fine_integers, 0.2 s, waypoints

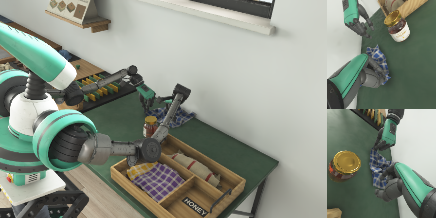R 674 -109 89, 10 -4 -99, 40 91 0, 20, tips 15 23 124, 15 71 126, 6 44 75, -10 40 66, -21 39 60. L 677 78 44, 5 1 -100, -19 98 0, 0, tips 14 -37 124, 17 -52 126, 7 -45 63, -10 -43 56, -22 -42 51. Base. Camera -263 -935 888, 62 59 -52, 70 -71 5
67406,-10912,8862,6272,29666,-315,1996,1485,2256,12423,1537,7125,12575,648,4379,7470,-984,4018,6605,-2132,3907,5962,67693,7751,4397,-2992,30754,36,0,1433,-3733,12437,1656,-5155,12564,652,-4501,6251,-1026,-4301,5610,-2193,-4151,5119,0,0,0

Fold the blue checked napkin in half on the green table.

67405,-10910,8855,6272,29667,-317,2015,1497,2199,12425,1530,7137,12573,645,4376,7476,-990,4020,6556,-2084,3918,5891,67515,8930,4874,-3001,30755,34,0,1661,-5644,11699,2029,-3207,11706,653,-4481,6310,-1040,-4330,5594,-2127,-4071,5154,1,15,2
